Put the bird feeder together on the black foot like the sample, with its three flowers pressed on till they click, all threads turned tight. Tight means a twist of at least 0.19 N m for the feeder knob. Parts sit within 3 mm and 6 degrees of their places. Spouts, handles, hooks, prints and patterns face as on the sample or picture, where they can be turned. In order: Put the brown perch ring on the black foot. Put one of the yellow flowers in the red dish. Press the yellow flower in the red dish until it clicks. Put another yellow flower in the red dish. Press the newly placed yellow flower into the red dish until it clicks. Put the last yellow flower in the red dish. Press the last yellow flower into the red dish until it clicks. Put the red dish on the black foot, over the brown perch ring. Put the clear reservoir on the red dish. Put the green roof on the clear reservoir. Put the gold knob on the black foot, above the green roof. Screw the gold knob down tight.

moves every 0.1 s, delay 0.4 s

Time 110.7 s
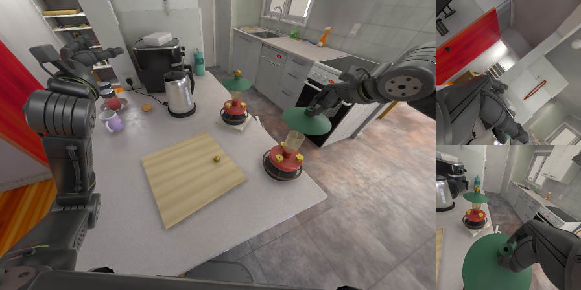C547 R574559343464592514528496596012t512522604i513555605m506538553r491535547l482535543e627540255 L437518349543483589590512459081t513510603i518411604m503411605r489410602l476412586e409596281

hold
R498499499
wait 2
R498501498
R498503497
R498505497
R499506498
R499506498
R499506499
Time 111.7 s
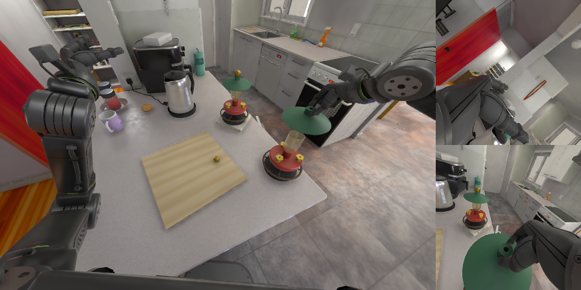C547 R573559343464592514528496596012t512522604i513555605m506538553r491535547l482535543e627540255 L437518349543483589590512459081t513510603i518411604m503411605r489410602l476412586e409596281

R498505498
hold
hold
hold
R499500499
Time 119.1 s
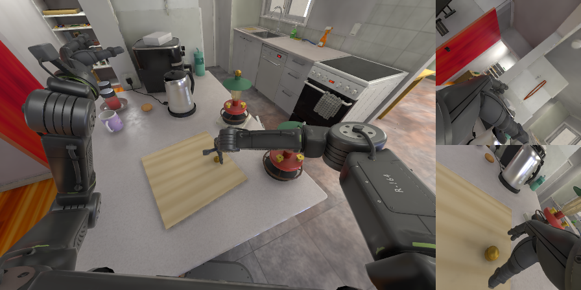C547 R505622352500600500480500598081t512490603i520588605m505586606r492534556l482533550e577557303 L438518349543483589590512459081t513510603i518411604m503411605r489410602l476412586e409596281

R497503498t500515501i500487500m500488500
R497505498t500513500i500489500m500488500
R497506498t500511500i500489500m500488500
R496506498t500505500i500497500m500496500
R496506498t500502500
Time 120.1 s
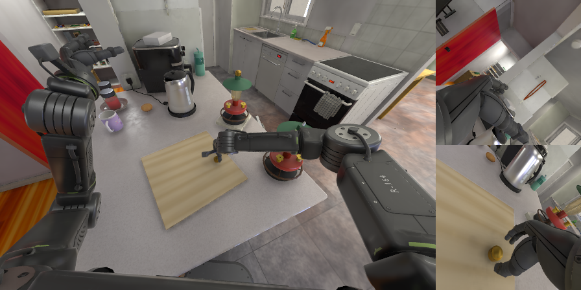C547 R503624352500600500480500598048t513510605i520570605m505570605r492534556l482533550e576559303 L438518349543483589590512459081t513510603i518411604m503411605r489410602l476412586e409596281

R497511498i500495500m500495500
R497509498t500504500i500496500m500495500r500501500
R498506498t500504500i500496500m500495500
Rt500504500i500495500m500495500
Rt500504500m500495500
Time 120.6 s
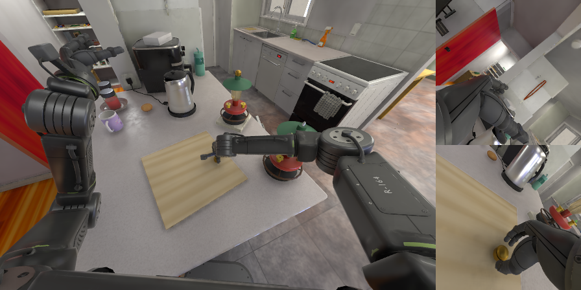C547 R502628352500600500480500598035t513515605i520563605m505563605r492534556l482533550e574562303 L438518349543483589590512459081t513510603i518411604m503411605r489410602l476412586e409596281

Rt500505500i500496500m500495500
Rt500501500i500496500m500499500
Ri500495500
Rt500505499i500499500m500497499
Rt501512497i499498499m500494498r500500498l500500499
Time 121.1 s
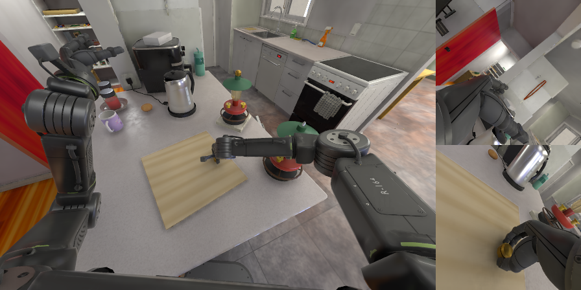C547 R502630352500600500480500598025t513520605i520557605m505557606r492534556l482533550e574563303 L438518349543483589590512459081t513510603i518411604m503411605r489410602l476412586e409596281

Rt501514497i499497499m500494498l500500498
Ri499496499m500494498r500500497l501500498
R499499499i499495499m500493498l501500498
R499496499r500500498l501500498
R500490498t501512497r500500498e504493500
R505481498500498500500e509485500
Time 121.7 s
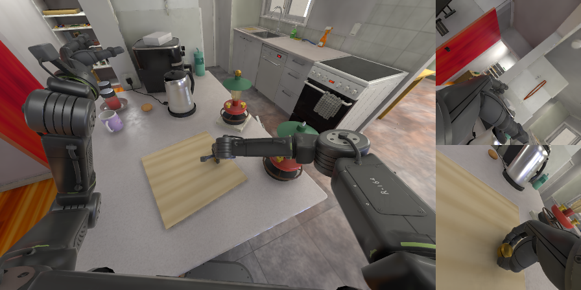C547 R502630352500600500480500598022t513521604i520556605m505556606r492534554l482533549e574563303 L438518349543483589590512459081t513510603i518411604m503411605r489410602l476412586e409596281

R511472497500494500500r500500498l500500498
R521462496500490500500t500513497i500494498r500500498
R529456494500486500500t500514496m499492497r500500498l500500498
R538451493500482500500t501516496i499493498m499491497r500500498
R542450493500479500500l500501499
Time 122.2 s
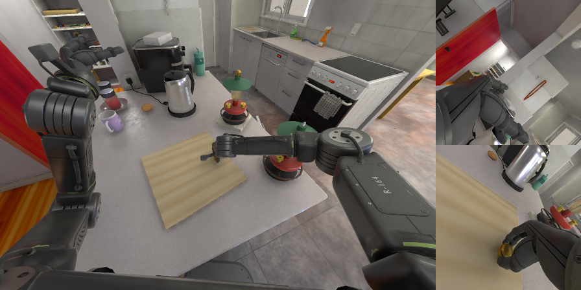C547 R503626352500600500478500598022t513521605i520556605m505556606r492534551l483533546e577559302 L438518349543483589590512459081t513510603i518411604m503411605r489410602l476412586e409596281

R544448493500478500500m500491496r499501498l500501499e548468472
R545448492500478500500e545471469
R545448492500478500500e540475468
R545448492500478500500
R545449492499478500500
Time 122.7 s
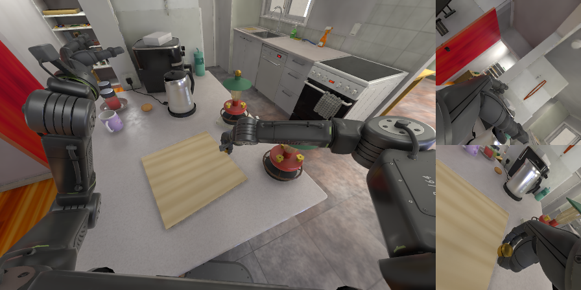C547 R515610350500600501460500592022t513521605i520555605m505556606r492534549l482533544e591549297 L438518349543483589590512459081t513510603i518411604m503411605r489410602l476412586e409596281

R545448493499478500500
R545448493499477500500
R546448493500477500500
R545450492500477500500
R545453492500478500500
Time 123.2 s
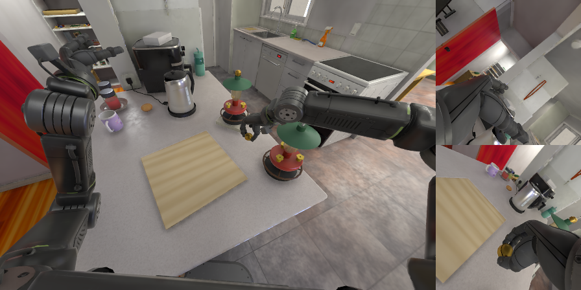C547 R534588348500600501434500575022t513521605i520555605m505556605r491535548l482534543e608538284 L437518349543483589590512459081t513510603i518411604m503411605r489410602l476412586e409596281

R545460492500479500500e506496491
R545470492499480500500e504492492
R541482493499483500500e503493493
R535492494500486500500e502494495
R526499495500490500500e501496497
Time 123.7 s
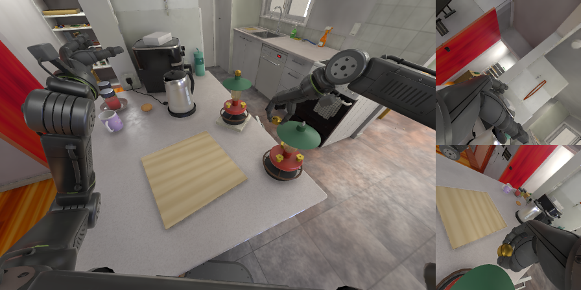C547 R555566345500600501412500548022t513521605i520555605m505556605r491535548l482534543e616536274 L437518349543483589590512459081t513510603i518411604m503411605r489410602l476412586e409596281

R517501496500493500500t500516495r500501499l500501499e499497501
hold
hold
hold
hold
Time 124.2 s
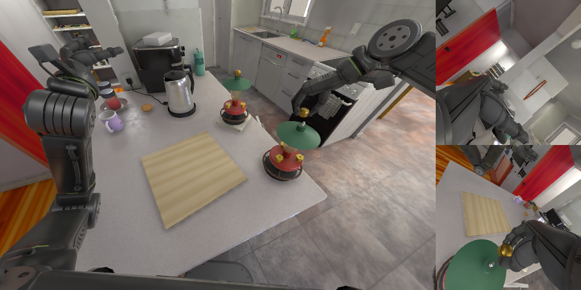C547 R570561343499600500404499528022t513521605i520555605m505556605r491535548l482534543e618533270 L437518349543483589590512459081t513510603i518411604m503411605r489410602l476412586e409596281

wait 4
R498500498
R498502498
R499504498e498499503
R499506498e498498503
R499506497e499498501
R499506497
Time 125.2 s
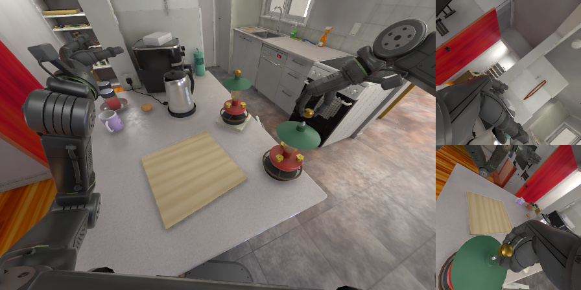C547 R572561343499600500403499526022t513521604i520555605m505556605r491535547l482535543e618533270 L437518349543483589590512459081t513510603i518411604m503411605r489410602l476412586e409596281

R499506497
R500507498
R500507498
R499507498
R498506498
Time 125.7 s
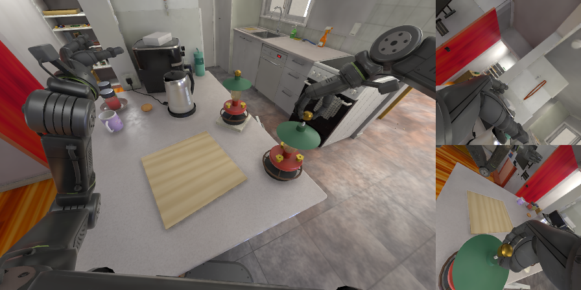C547 R572563342499600500403499526022t513521604i520555605m505556605r491535547l482535543e619532269 L437518349543483589590512459081t513510603i518411604m503411605r489410602l476412586e409596281

R498506498
R498506498
R498507498
R498506499
R498504499
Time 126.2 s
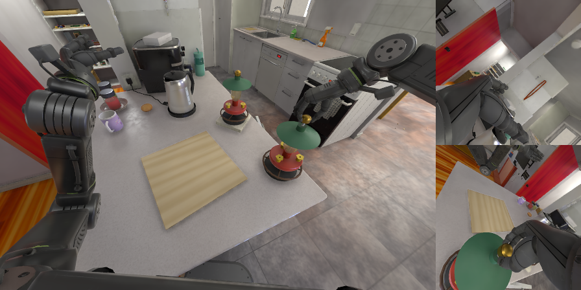C547 R573566342499600500403499526022t513521604i520555605m505556605r491535547l482535543e619534268 L437518349543483589590512459081t513510603i518411604m503411605r489410602l476412586e409596281

hold
hold
hold
hold
R498500498
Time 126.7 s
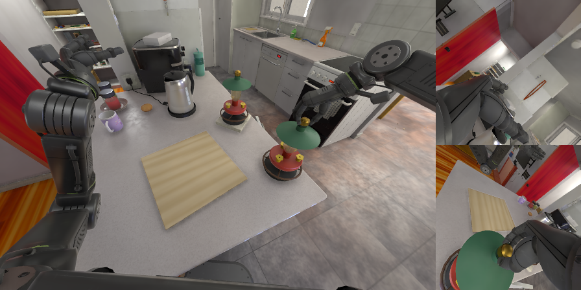C547 R573569342499600500403499526022t512521604i520555605m505556605r491535547l482535543e619535268 L437518349543483589590512459081t513510603i518411604m503411605r489410602l476412586e408596281

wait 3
L498500498
R498500499500502500500
R498500499500518500500
R498500499500539499500
R498500499500557499500
R498500499500565500500e509492478
R498500499500567501500
R498500499501568501500
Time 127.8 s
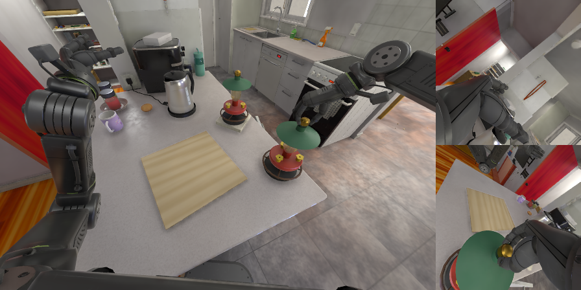C547 R573569342500600500407500536022t512521604i520555605m505555605r491535547l482535543e621535266 L437518349543483589590512459081t513510603i518411604m503411605r489410602l476412586e409596281

R498500499501568501500
R498499499501567500500e485480519
R498499499501551500500
R498499499501530499500t503515496r500501500
R498499499501513499500
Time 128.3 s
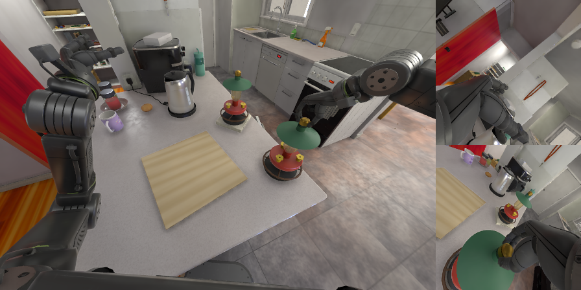C547 R573569342500600498463502593021t511521604i520555605m505556605r491535547l482535543e623531259 L437518349543483589590512459081t513510603i518411604m503411605r489410602l476412586e409596281

hold
hold
hold
R499500499t502509498i500496499m500494498 L504506499500503500500t500496501i500504501m500504500r500505500l500503502
Rt500502500i500499500m500499500 L512511499499506501500i500505501m500505500
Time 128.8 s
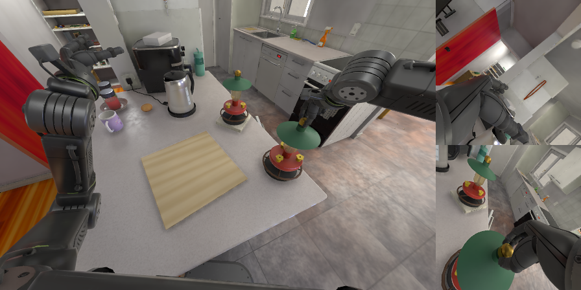C547 R573569343499600500526500596022t512521604i520555605m505556605r491536547l482535543e619525264 L437518349543483589590512459081t513510603i518411604m503411605r489410602l476412586e409596281

R500500499t500499500i500501500m500501500 L526521500498511502500i500505501m500505500r500505500l500503502
R501500500t500499500i500502500m500502500 L538530501497516503500t500494500i500505500m500505500r500505500l500504502e509515491
R503500501t500499500i500503500m500502500 L548537501496520503500i500504500m500505500r500505500l500504502e509517487
R505500502t500498500i500503500m500503500 L554540501496522503500t500496501i500501500m500501500e508516486
R507500503t500494499i500508500m500507500r500499502l500499502 L556542501496524504500t500489501i500506501m500504500e509515488
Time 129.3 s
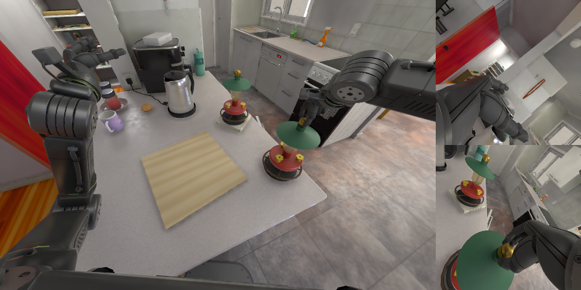C547 R573569343499600500527500596023t512520605i520555605m505557605r492536547l482535543e619525264 L440520349546484587588513455080t513507604i518415605m503414605r490414602l476415587e410598279

R509500503t500488499i500513500m500512500r500499503 L557543502496524504500t500499500i500501500m500502500e508513490
R510500504t500483499i500517500m500516500r500498506l500498505 L557543502496524504500m500502500e508510494
R510500504500500499500t500484499i500514500m500513500l500500503 L557543502496524504500e507506497
R508500503t500493500r500500503l500500502 L557543502496524504500e507503502
R505500501t500500501r500500502l501500501 L557543502495524504500
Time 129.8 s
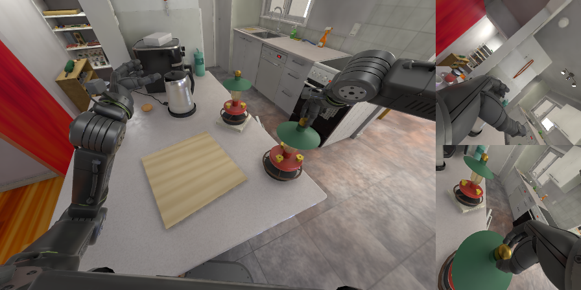C547 R575569344499600500527500596036t512513604i520561605m505562605r492536548l482534543e620526264 L462536350570491571571514431065t513498605i518421606m503420605r490420602l476419589e412605273

R502500500r500500502l500500501 L557543502495524504500
L558543503495524504500
Rl500500501 L558543503496524504500
Rr500500501l500500501 L558542503496524504500e509485528
L558542503496524504500e509480533
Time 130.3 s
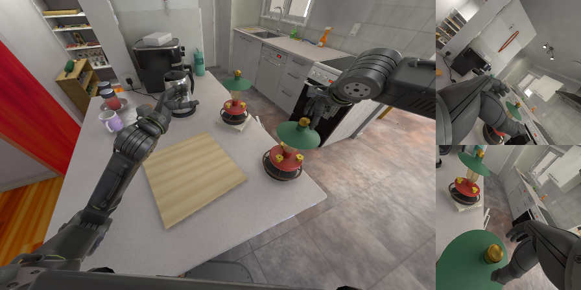C547 R579569346500600500527500596065t512499604i520577605m505577605r492534553l482533547e620527263 L488554350590499544544512411068t513501605i518421605m503421605r490420602l476419589e414607272

Rl501500501 L558543503496524504500e511473540
L558543503496523505500e514466546
L559543503496523505500
L559541503496523505500
Rl500499501 L557539503496521504500
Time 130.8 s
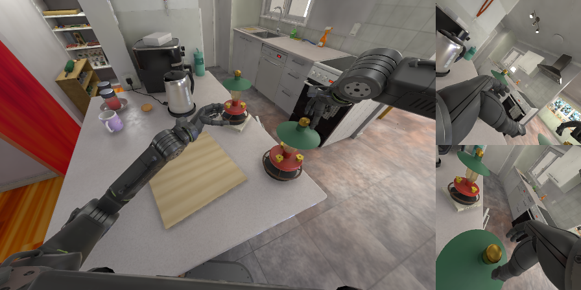C547 R579569346500600500527500596064t512501605i520578605m505577605r492534555l481533549e620527263 L513572351599505510510508401068t513501604i518421605m503421605r490420602l476419589e417602281

L551531502497516504500
L547522499499510504500
L546512492500506503500
L547505486
L546501483
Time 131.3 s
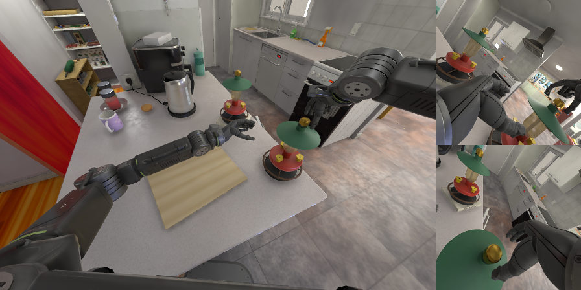C547 R579569346500600500527500596064t512501605i520578605m505577605r492534555l482533549e620527263 L537587350597509479479502402068t513501605i518421605m503421605r490420602l476419589e424586298

L544500483t500497500i500502500m500503500r500503500l500501501
L538500484t500495500i500505500m500505500r500505500l500503501
L531500487t500495500m500505500r500505500l501504502
L522499489t500495500i500504500m500505500r500505500l500505502
L514499492t500499500i500501500m500501500r500504500
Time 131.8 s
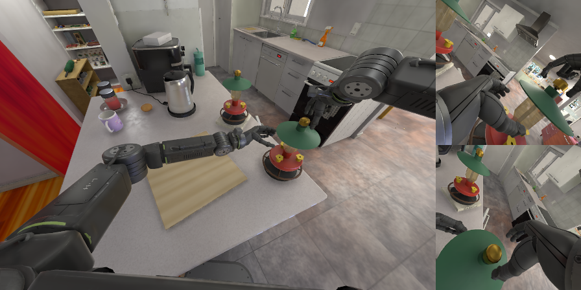C547 R579569346500600500527500596064t512501605i520578605m505577605r492534555l482532550e620527263 L559593347594512469469500405068t513501605i518421605m503421605r490420602l476419589e444581305

Lt500493500i500504500m500502500
Lt500498500i500502500m500502500
Lt500495500i500503500
L499499496t500488499i500505500m500504500r500505500l500505500
Lt501481498i500509500m500505500
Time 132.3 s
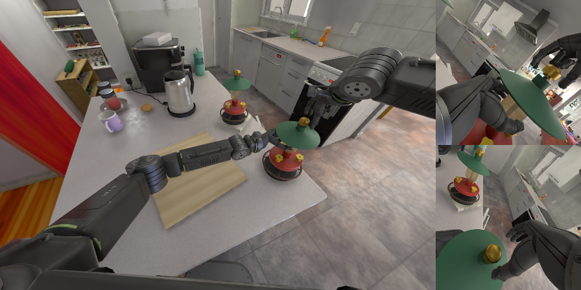C547 R579569346500600500527500596064t512501605i520578605m505577605r492534555l482532550e620526263 L570593343594512469469500405056t513495605i518426605m504427605r490427602l477425592e452587303

L499500496t501478497i500510499m500506499
L499502497t502477496i500513499m500508499
L499504497t502477496r500503500l500503500
L499505497m500508499
L499506497
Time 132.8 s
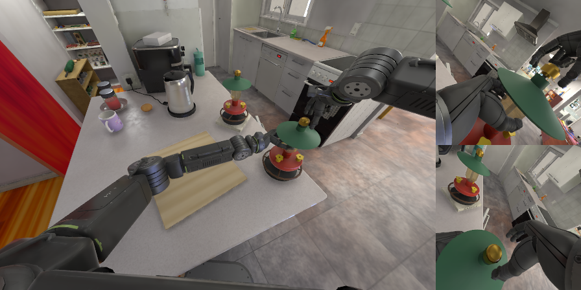C547 R579569346500600500527500596064t512501605i520578605m505577605r492534555l482532550e620526263 L571593343594512469469500405049t513491604i518429605m504429605r490430602l477430592e453587303

L499506497t499477496
hold
hold
hold
Lt496477496r500503500
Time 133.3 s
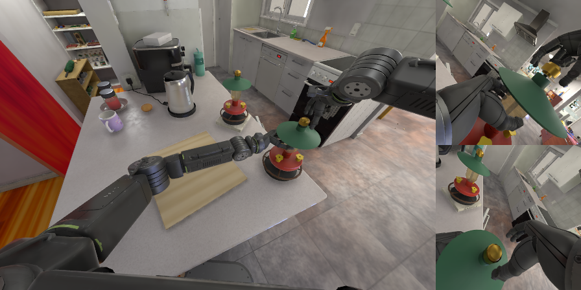C547 R579569346500600500527500596064t512501605i520578605m505577605r492534555l482532550e620527263 L571594344595511469469501405048t515490605i519430606m504430605r490430602l477434592e453587303

hold
R499500500
hold
hold
R499500500 Lt495477495
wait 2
R494500501
R488499503 Lt494477496r501503499
R481499506
R478499510
R481500515
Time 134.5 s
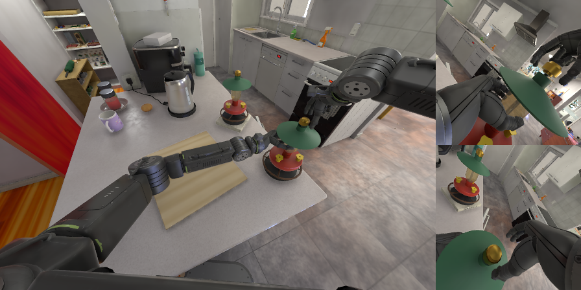C547 R579569346500600500527500596064t512501605i520578605m505577605r492534555l482532550e620526264 L571594344595511469469501405047t515490605i519430606m504430605r490431602l477434592e453587303

R487500520t502503500e485495520
R499501522t502505500e489498515 L500504497
R510501520t501506500e495501508
R519501510t498506500
R523500499
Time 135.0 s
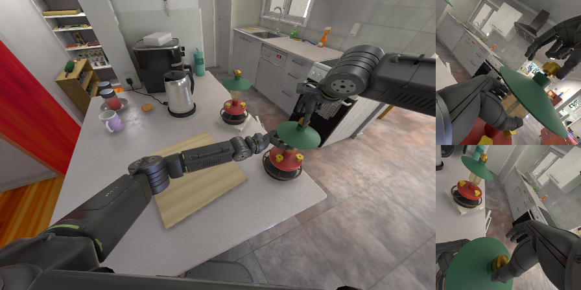C547 R573568350500600500527500596068t511497604i520578605m505577605r492534555l482532550e616525269 L571594344594511469469501405047t514490605i519430606m504430605r490431602l477434592e453587303

R520500487t494503500
R513501478t493499500
R500501475t493494499 Lt494477495m500507499
R488501477t497490499
R479501487t500489499
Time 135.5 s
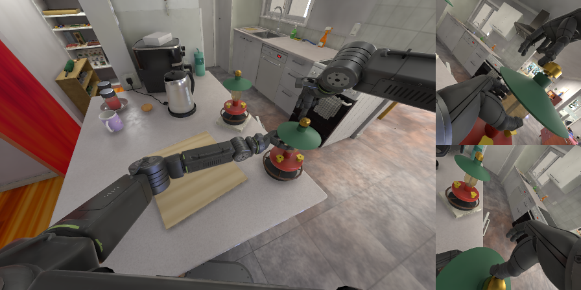C547 R576569356500600500527500596059t518505605i520578605m505577605r492534555l482532550e615524271 L571595343594511469469501405047t514490605i519430606m504430605r491431602l477434592e454587303

R475500498t504491500
R478500511t506494500
R486500519t507498501e485495520
R499501522t506501501e489498515
R511501519t503504501
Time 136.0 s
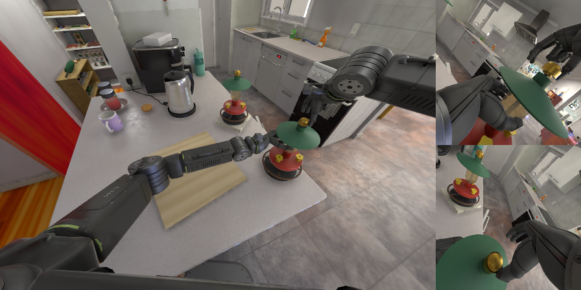C547 R576569349500600500527500596062t506502603i520578605m505577605r492534555l482532550e618526267 L571595344594511469469501405047t514490605i519430606m504430605r491431602l477434592e453587303

R519500509t501506501
R523500499t498507501
R520501487t493507501
R514502478t489503500 Lt497478495i498512498r500503500
R501502474t489496499
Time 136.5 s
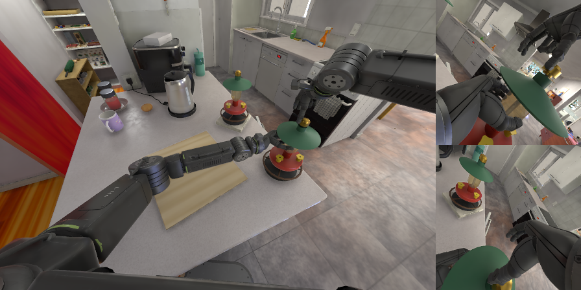C547 R573569355500600499527500596071t516494604i520578605m505577605r492534555l482532550e614524272 L571595343594511469469501405047t513489605i519430606m504430605r491431602l477434592e454587303

R488501476t490489499
R478501486t495486499
R474500498t500488499e490494513
R478501510t504493499e486493518
R486500518t506497500
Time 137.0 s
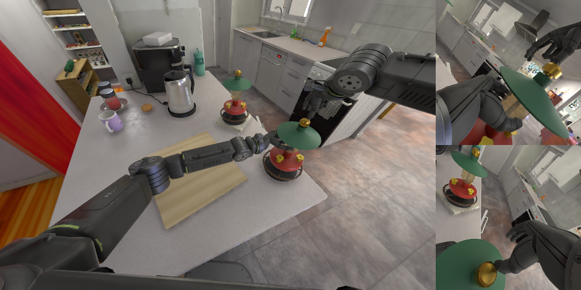C547 R579569350500600500527500596054t510511605i520578605m505577605r492534555l482532550e618526266 L571595343594511469469501405047t513490604i518431605m504431605r491432602l477434592e453587303

R499500521t507501501
R510500520t504505501
R519501510t501506501
R523501499t498507501
R521501487t493506501
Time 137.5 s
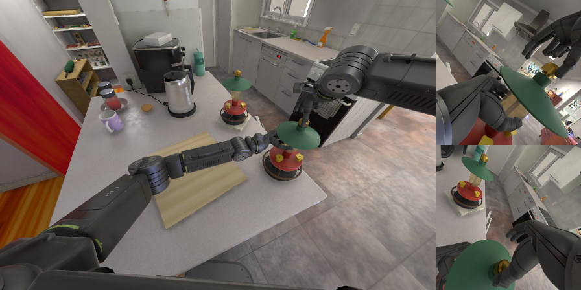C547 R572569352500600500527500596071t511493603i520578605m505577605r492534555l482532550e614523272 L571595344595511469469501405047t513489604i518431605m504430605r491431602l477434592e454587303

R514501478t491503500
R502501474t488496499 Lt498477496
R489502476t489489499
R478501486t494484499
R474501498t499486499e490494513
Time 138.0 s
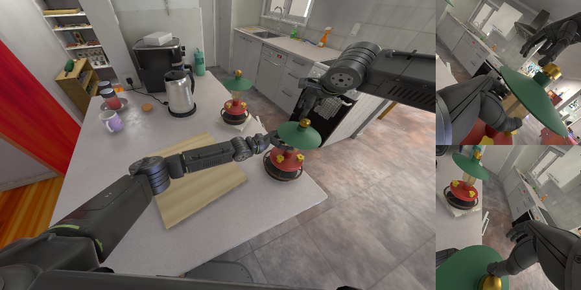C547 R578569355500600500528500596058t522507605i520578605m505577605r492534555l482532550e617525269 L571595343594511469469501405047t513490604i518431605m504431605r491431602l477434592e454587302

R478501510t504491499
R486501518t506496500
R499500521t507501501
R511500519t505504501
R520500510t502507501
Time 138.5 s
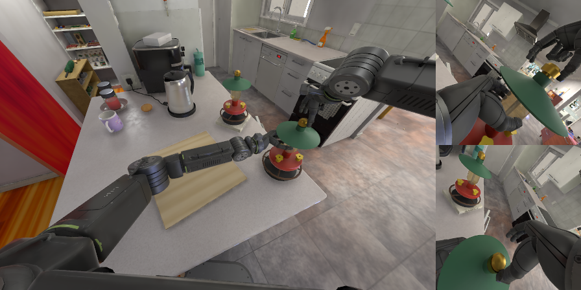C547 R573569349500600500527500596068t504497603i520578605m505577605r492534555l482532550e616524269 L571595344595511469469501405046t513490604i518431605m504431605r491431602l477434592e453587303

R524501499t498507501
R521501487t492507501
R515502478t488504501
R508502473500499500500t486497500
R501501473t489490499e509503486
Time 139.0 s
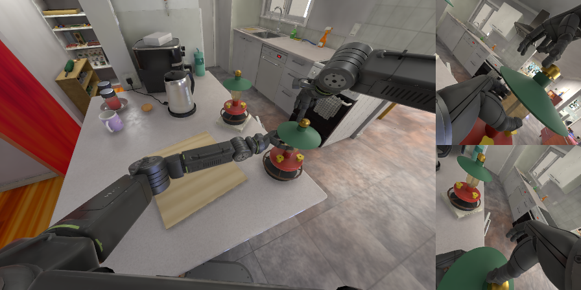C547 R574569356500600500527500596070t520495604i520578605m505577605r492534555l482532550e615524272 L571595343595511469469501405046t513490604i518431605m504431605r491431602l477434592e454587303

R497500480t494487498
R496499487t499492499
Rt503497500
Rt504500501
Rt504501501
